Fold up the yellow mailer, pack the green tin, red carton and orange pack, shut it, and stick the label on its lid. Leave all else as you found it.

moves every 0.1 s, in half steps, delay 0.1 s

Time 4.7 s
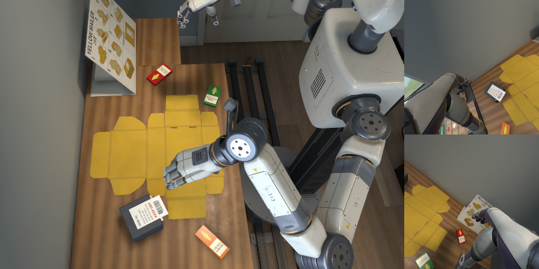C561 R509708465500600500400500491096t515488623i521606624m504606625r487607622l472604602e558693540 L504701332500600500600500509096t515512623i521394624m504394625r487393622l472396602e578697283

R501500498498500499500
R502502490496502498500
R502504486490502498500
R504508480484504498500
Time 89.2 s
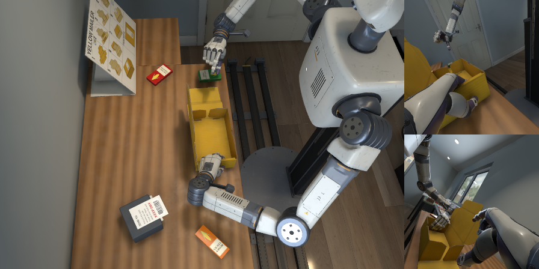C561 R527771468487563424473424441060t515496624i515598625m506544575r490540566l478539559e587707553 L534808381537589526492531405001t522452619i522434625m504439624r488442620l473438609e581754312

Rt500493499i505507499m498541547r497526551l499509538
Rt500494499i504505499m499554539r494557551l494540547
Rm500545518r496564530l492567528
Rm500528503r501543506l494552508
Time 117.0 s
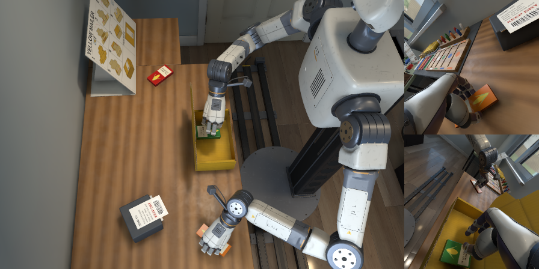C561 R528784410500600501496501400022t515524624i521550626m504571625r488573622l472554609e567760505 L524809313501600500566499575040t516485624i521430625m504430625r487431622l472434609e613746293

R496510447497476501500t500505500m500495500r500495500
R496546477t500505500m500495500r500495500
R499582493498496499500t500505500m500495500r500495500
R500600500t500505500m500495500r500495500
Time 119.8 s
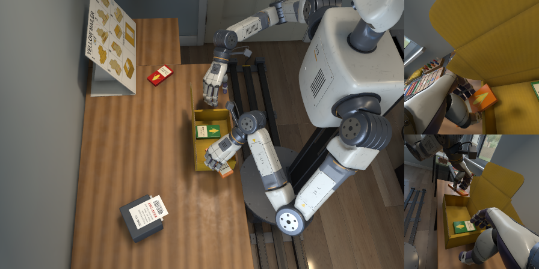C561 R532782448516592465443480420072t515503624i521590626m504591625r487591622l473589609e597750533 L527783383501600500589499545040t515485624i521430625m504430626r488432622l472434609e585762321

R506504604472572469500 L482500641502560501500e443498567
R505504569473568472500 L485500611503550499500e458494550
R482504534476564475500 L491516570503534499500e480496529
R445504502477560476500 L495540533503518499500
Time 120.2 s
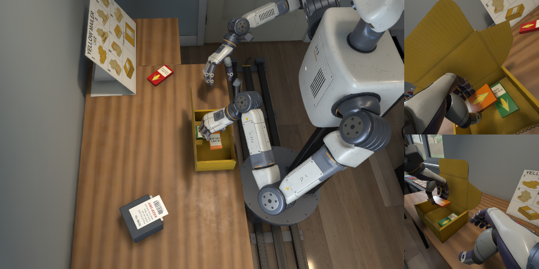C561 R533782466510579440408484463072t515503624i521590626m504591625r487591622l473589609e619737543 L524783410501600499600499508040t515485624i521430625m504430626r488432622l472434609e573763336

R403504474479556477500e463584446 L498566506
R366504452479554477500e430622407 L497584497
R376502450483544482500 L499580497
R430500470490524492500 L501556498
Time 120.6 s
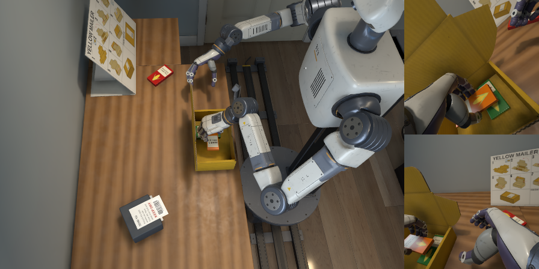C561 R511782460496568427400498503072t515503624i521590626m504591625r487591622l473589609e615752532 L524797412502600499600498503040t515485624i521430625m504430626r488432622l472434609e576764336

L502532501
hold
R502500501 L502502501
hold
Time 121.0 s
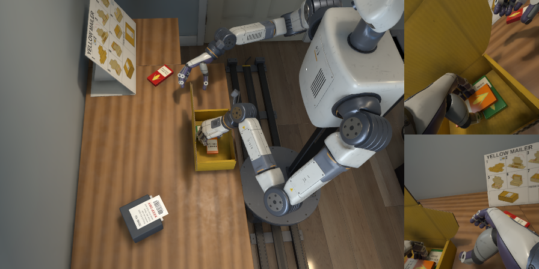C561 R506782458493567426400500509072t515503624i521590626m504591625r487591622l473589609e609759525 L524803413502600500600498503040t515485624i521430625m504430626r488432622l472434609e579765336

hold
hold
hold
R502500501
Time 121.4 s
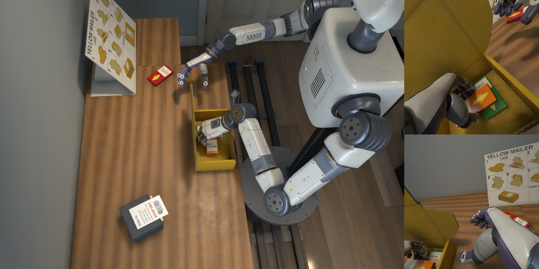C561 R506782457493567426400500509072t515503624i521590626m504591625r487591622l473589609e609759524 L524803412502600500600498503040t515485624i521430625m504430626r488432622l472434609e579765336

R502500501 L502498501
Lt502485498r500503499
hold
hold
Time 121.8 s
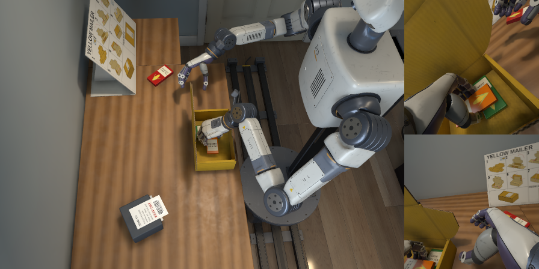C561 R506782457493567426400500509072t515503624i521590626m504591625r487591622l473589609e609759524 L524803412502600500600498503040t516486624i521430625m504430625r488433621l472434609e579766336

Lt500492499i499504499m500503499r500501500
Lt499499500i500501500m500501500r500499500
Lt499502500i500498500m500498500r500497500l500498500
Lt499504500i501496500m500495500r500495500l500495500
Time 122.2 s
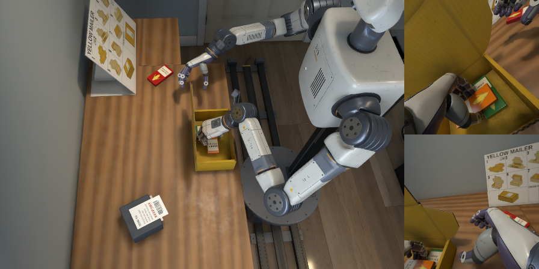C561 R506782457493567426400500509072t515503624i521590626m504591625r487591622l473589609e609759524 L524803412502600500600498503042t516487624i521430625m504430626r488433621l472434609e579766336

Lt499507500i500488500m500488500r500487501l500487500
Lt500505500m500488500r500487500l500483500
Lt500499500m500493500r500490500
Li500498500
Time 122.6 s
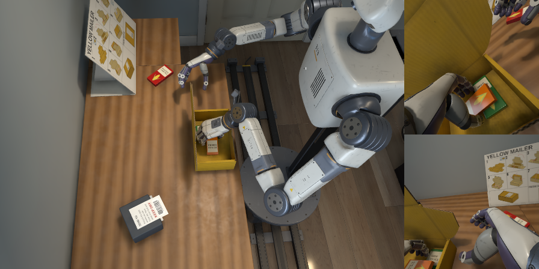C561 R506782457493567426400500509072t515503624i521590626m504591625r487591622l473589609e609759524 L524803412502600500600498503059t515493624i521419625m504418626r488420622l472419610e579766336

L500482500
L500444500
L502414496e472486500
L506410485502498501500e475484492
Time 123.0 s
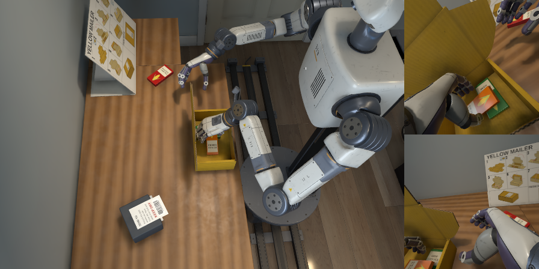C561 R506782457493567426400500509072t515503624i521590626m504591625r487591622l473589609e609759524 L524796412502600500600498503056t515489624i521418625m504418626r488418621l472416609e578765336

L512428455512496503500e506486453
R500500500 L513458404531492504500e561484387
L516484364545488505500e615466333
L517496347553486508500e647434318
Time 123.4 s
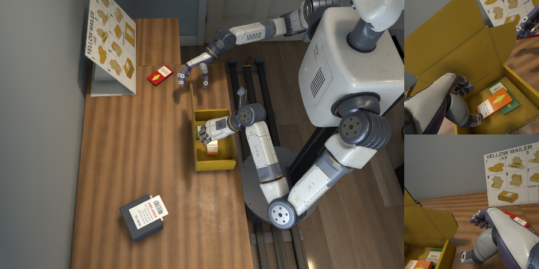C561 R506783458493567426400500509072t515503624i521590626m504591625r487591622l473589609e609759525 L526783400499599514600500507056t515489624i521418625m504418626r488418621l472416609e580762325

L517498347556486510500e657394324
L513500361556484510500
L501502375557484508500
L453504399555486509500
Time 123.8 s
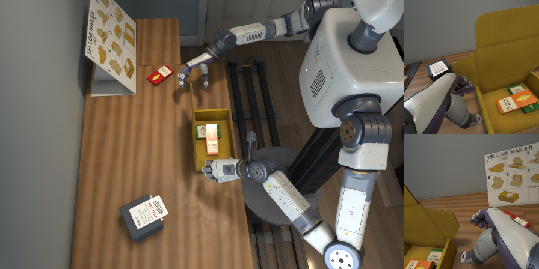C561 R506782457493567426400500509072t515503624i521590626m504591625r487591622l473589609e609759525 L529782371490585551598501518056t515489624i521418625m504418626r488418621l472416609e610743291

L403504420548488509500
L414502452532492506500
L461500480
hold
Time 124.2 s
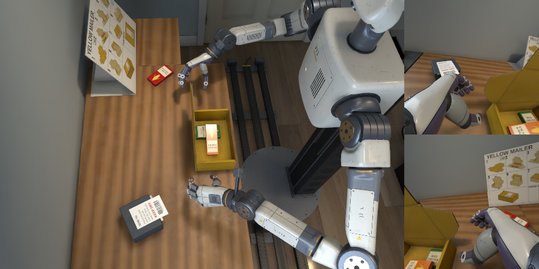C561 R506783457493567426400500509072t515503624i521590626m504591625r487591622l473589609e609759525 L514782357482567572597499525056t515489624i521418625m504418626r488418621l472416609e613731283

L503498503
hold
R482502512511508494500t500491500i500509500m500509500r500509500l500507497
R447500541532524485500
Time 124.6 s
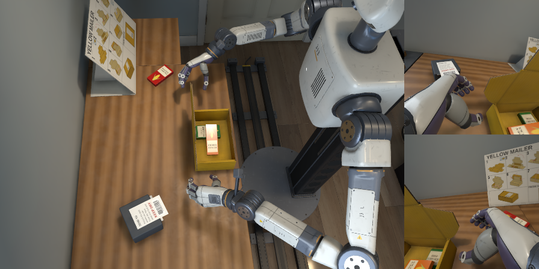C561 R506783458493567426400500510073t515503624i521590626m504591625r487591622l473589609e609759525 L514782358482567572597500525056t515489624i521418625m504418626r488418621l472416609e613731283

R421498563548538478500
R413500571553544476500l499506497
R418504564549540479500l498506497
R422508559545538479500l498506497
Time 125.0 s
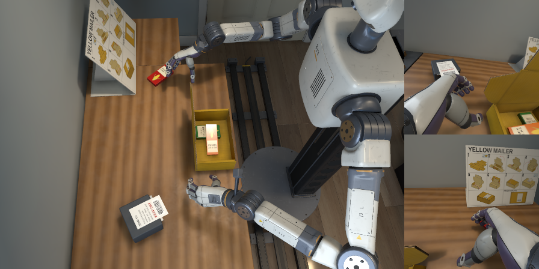C561 R490784471489588454407507536090t515494624i521599626m504599625r487600622l474593608e595762519 L514782358482567572597500525056t515489624i521418625m504418626r488418621l472416609e613732283

R431512552540534482500l499506497
R441516545536530485500l499505498
R449526540534524486500
R454542533529522488500
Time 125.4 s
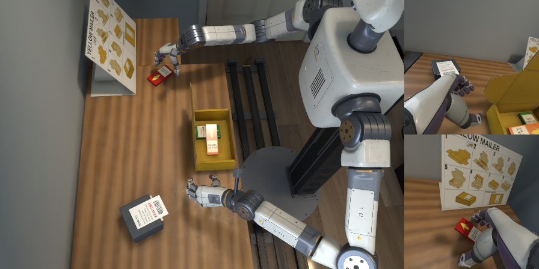C561 R477787483493598481419505558090t515494624i521599626m504600625r487600622l473597606e576761512 L514782358482567572597500525056t515489624i521418625m504418626r488418621l472416609e613732283

R460560529524518488500
R466580525521516491500
R475574518515512495500
R488542508
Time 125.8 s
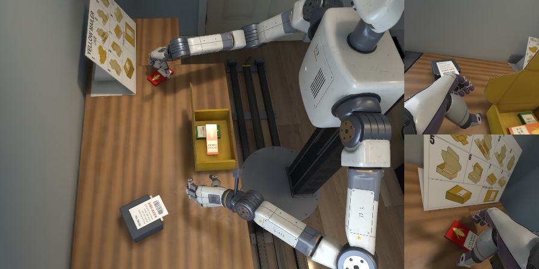C561 R469800490500600498427501569090t515494624i521599626m504600625r487600622l472599605e566760505 L514782358482567572597500525056t515489624i521418625m504418626r488418621l472416609e613732283

hold
R502500501502500501500
hold
R500502500
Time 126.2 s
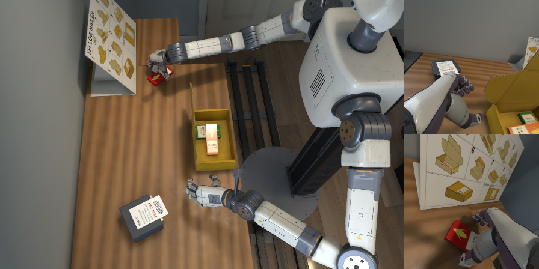C561 R468803490500600500428500570090t515494624i521599626m504600625r487600622l472599605e565760502 L514782358482567572597500525056t515489624i521418625m504418626r488418621l472416609e613732283

R498504499t500505500i500496500m500495500r500495500l500496502
R499522497
R498540495t500505500i500496500m500495500r500495500l500496502
R500540496t500505500i500496500m500495500r500495500l500496502
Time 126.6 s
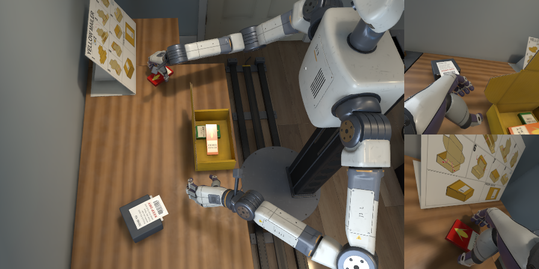C561 R468806490500600500428500570082t515499624i521595626m504595625r488595622l472596607e565760502 L514782358482567572597500525056t515489624i521418625m504418626r488418621l472416609e613731283

R499524497t500505500i500496500m500495500r500495500l500496502
R500510500500500500500t500505500i500496500m500495500r500495500l500496502
Rt500505500i500496500m500495500r500495500l500496501
R500502500t500505500i500496500m500495500r500495500l500495501
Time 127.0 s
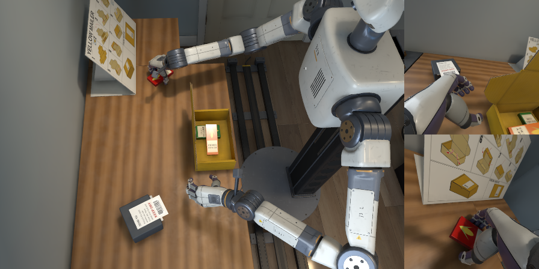C561 R468810490500600500428500570072t515504624i521591626m504591625r488590622l472591609e565761500 L514782358482567572597500525056t515489624i521418625m504418626r488418621l472416609e613731283

Rt500505500i500496500m500495500r500495500l500495500
Rt500505500i500496500m500495500r500495500l500495500
Rt500505500i500496500m500495500r500495500l500496500
Rt500505500i500496500m500495500r500495500l500495500
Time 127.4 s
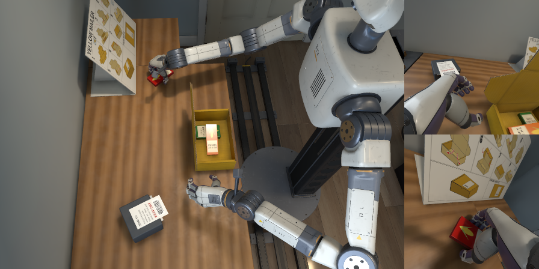C561 R468810489500600500428500570063t515508624i521586626m504585625r488584622l472584609e565761500 L514782358482567572597500525056t515489624i521418625m504418626r488418621l472416609e613731283

Rt500505500i500496500m500495500r500495500l500495500
Rt500505500i500496500m500495500r500495500l500495500
Rt501500500i500495500m500496500r500495500l500495500
Rt500499500m500495500r500500499l500495500
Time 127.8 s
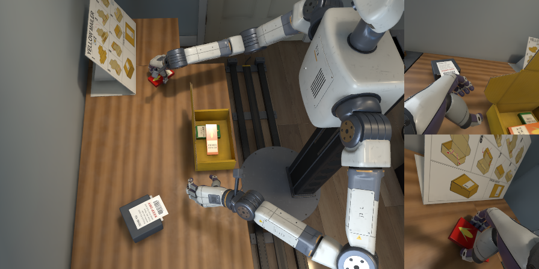C561 R468810489500600500428500570055t515511624i521582626m504580625r488578622l472578609e565761500 L514782358482567572597500525056t515489624i521418625m504418626r488418621l472416609e613732283

Ri500495500m500501500r500501500l500495500
Ri500495500l500495500
Ri500495500m500502500l500495500
Ri500495500l500495500
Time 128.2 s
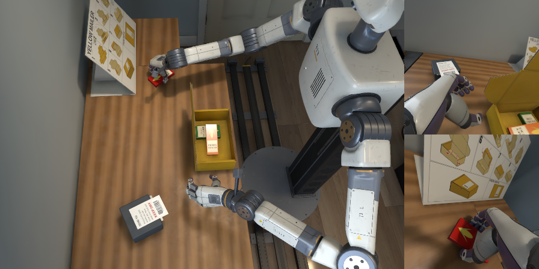C561 R468810490499600500428499570056t515509624i521579626m504580625r487579622l472572609e565761500 L514782358482567572597500525056t515489624i521418625m504418626r488418621l472416609e613732283

Rt500507500i500497499m500499500r500499500l500505500
Rt501514499i500494499m500497500r500498500
Rt501520498i500491498m500495499
R500500500r500497500
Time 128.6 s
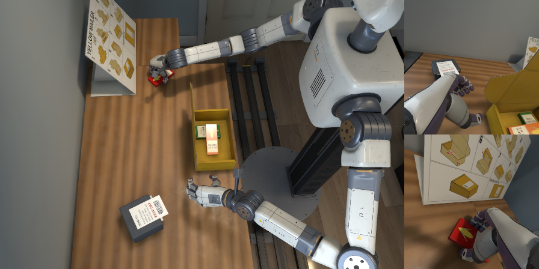C561 R468810489500600500428500570052t515511624i521578625m504579625r487578622l472575609e565761500 L514782358482567572597500525056t515489624i521418625m504418626r488418621l472416609e613732283

R500486500t501519498i500488499m500494499l500499500
R500468500
R499454502r500497499e494488515
R499452502
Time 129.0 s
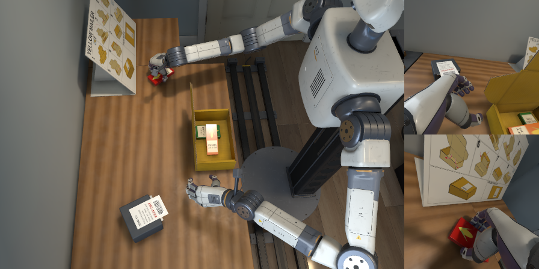C561 R468806489500600500428500570051t515512624i521578626m504578625r487578622l472575609e565761501 L514782358482567572597500525056t515489624i521418625m504418626r488418621l472416609e613732283

R500468500
hold
hold
hold
hold
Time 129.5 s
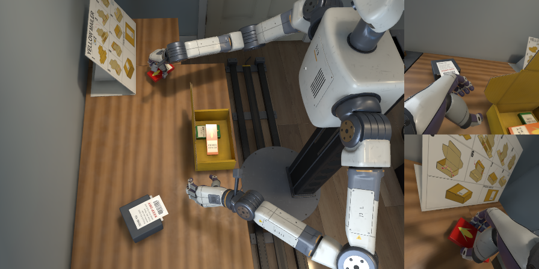C561 R468801489500600500428500570051t515512624i521578626m504578625r487577621l472575609e564759503 L514782358482567572597500525056t515489624i521418625m504418626r488418621l472416609e613731283

hold
R498500499
hold
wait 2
R527446487500496500500
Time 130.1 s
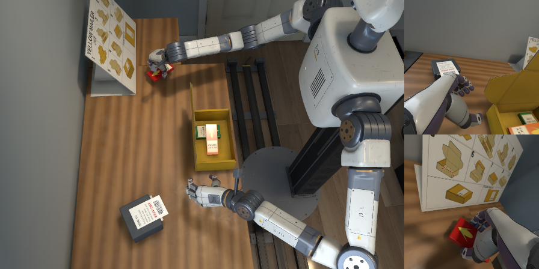C561 R468801489500600500428500570051t515512624i521578626m504578625r487577621l472575609e564759502 L514782358482567572597500525056t515489624i521418625m504418626r488418621l472416609e613731283

R555400475503494499500
R584408467503492499500
R608450462503490497500e551514534
R634480457503488497500e573518538
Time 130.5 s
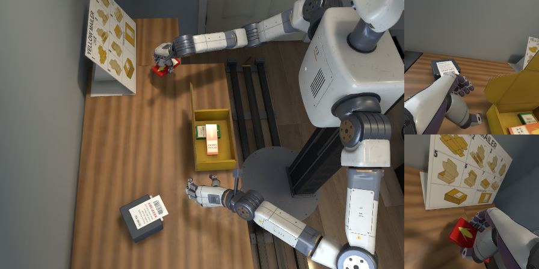C561 R477787485499600501426499567051t515512624i521578626m504578625r487577621l472574609e568760506 L514782358482567572597500525056t515489624i521418625m504418626r488418621l472416609e613731283

R651490453503486497500
R653492448503484497500
R641494439504484495500
R602498425504480495500
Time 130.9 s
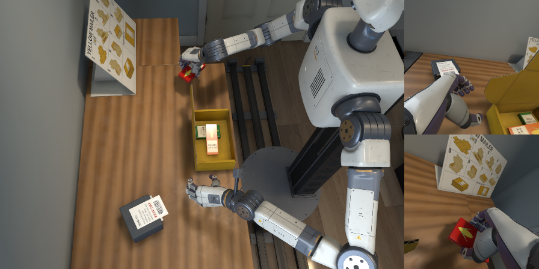C561 R506783476500600504420497559051t515512624i521578626m504578625r487577621l472574609e584763513 L514782358482567572597500525056t515489624i521418625m504418626r488418621l472416609e613731283

R558500409506476496500e494516467
R531502381509466495500e461518441
R516502353511458494500e441520416
R514500331514448493500e432516395
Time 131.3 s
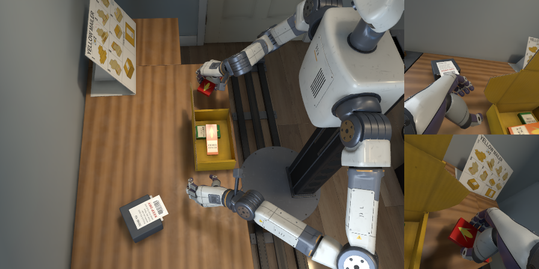C561 R521783457501600509410497544051t515512624i521578626m504578625r487577621l472574609e585767507 L514782358482567572597500525056t515489624i521418625m504418626r488418621l472416609e613732283

R514500320514444493500t499519497e433508384
R514500327513444494500e441500385
R511500345512450496500e451494396
R510500385509462495500e467492422
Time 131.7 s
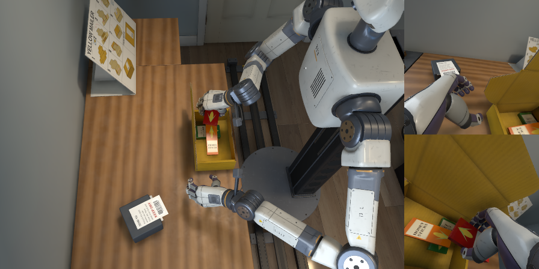C561 R524783422500598520400498507051t515512624i521578626m504578625r487577621l472574609e571769484 L514782358482567572597500525056t515489624i521418625m504418626r488418621l472416609e613731283

R506508427504476495500
R503538467501488498500
R502570490
R501584503
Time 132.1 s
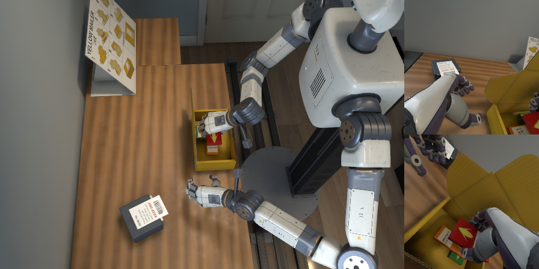C561 R525786404497597525401501487051t514512624i521578626m504578625r487577621l472574609e567768472 L514782358482567572597500525056t515489624i521418625m504418626r488418621l472416609e613731283

R500582504
R499560502
R500536500t501519498e505502509
R500516500
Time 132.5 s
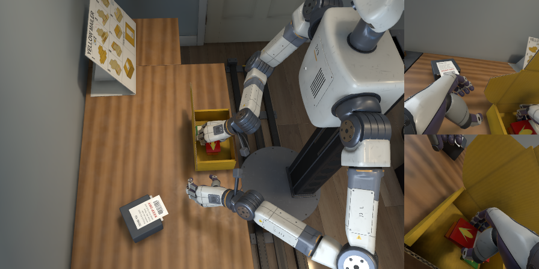C561 R525802405498597524401501487051t514512624i521577626m504578625r487577621l472574609e573771475 L514782358482567572597500525056t515489624i521418625m504418626r488418621l472416609e613731283

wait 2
Rt501514498i500492498m500496499r500498500
Rt500505500i500497500m500499500r500499500
Rt500499500i500501500m500501500r500501500l500501500
Rt500497500i500503500m500503500r500503500l500504500
Rt500495500i500505500m500505500r500506500l500506500
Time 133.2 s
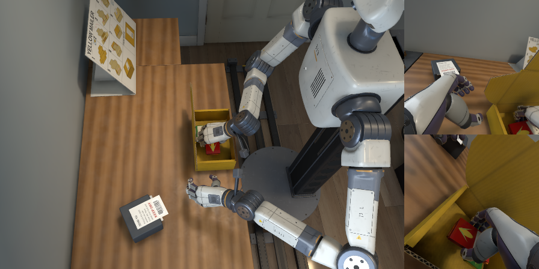C561 R525803405497597524401501487054t515510625i521579626m504579625r487578621l472575609e573770476 L514782358482567572597500525056t515489624i521418625m504418626r488418621l472416609e613731283

Rt500491500i500513500m500511500r500512500l500516499
Rt500494500i500510500m500509500r500510500
Rt500498500i500506500r500506500
R500492500
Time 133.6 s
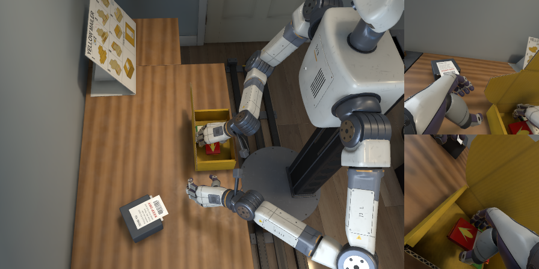C561 R525804405497597524401501487072t515503625i521590626m504589625r487590622l472591609e573770476 L514782358482567572597500525056t515489624i521418625m504418626r488418621l472416609e613731283

R500456500i500499500l501500500
R501418503
R504408512496500500500
R504424532489502500500e488494523
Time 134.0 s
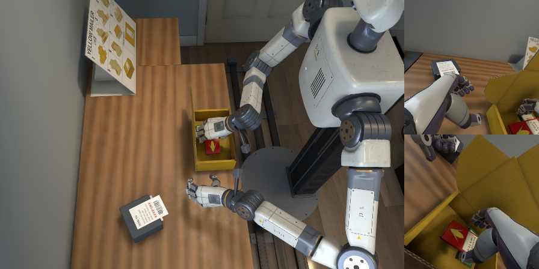C561 R525792405497597523401500487071t515504625i521590626m504590625r487590622l473592608e571770475 L514782358482567572597500525056t515489624i521418625m504418626r488418621l472416609e613731283

R496452578470506499500e522500591
R488478625450510497500e565496658
R488492653434512497500e608476703
R490496658429514499500e632440713
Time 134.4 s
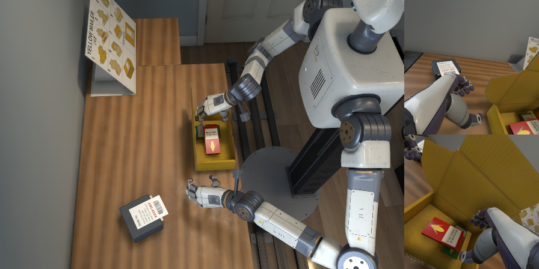C561 R524784423499600497400499492071t515504625i521590626m504590625r487590622l473591608e576769492 L514782357482567572597500525056t515489624i521418625m504418626r488418621l472416609e613731283

R488498646426514500500e636406697
R487500628426514500500e627388661
R455502600429514499500e577406602
R403504575434514499500
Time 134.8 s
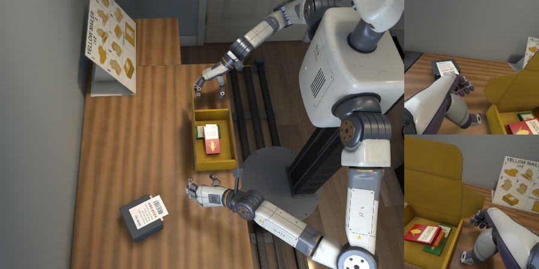C561 R522783450497585448400498502071t515504625i521590626m504590625r487590622l473591608e602752532 L514782358482567572597500525056t515489624i521418625m504418626r488418621l472416609e613732283

R392502547450512501500
R434500525474508500500
R483500504
hold
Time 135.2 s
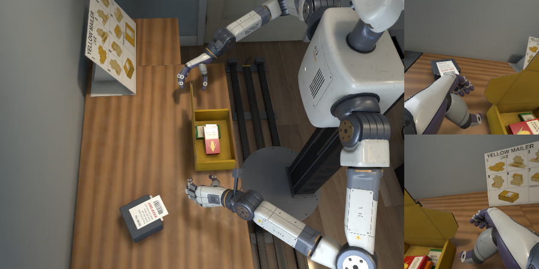C561 R505783458494567426400501509071t515504625i521590626m504590625r487590622l473591608e600743539 L514783358482567572597499525056t515489624i521418625m504418626r488418621l472416609e613732283

hold
hold
hold
R498502499
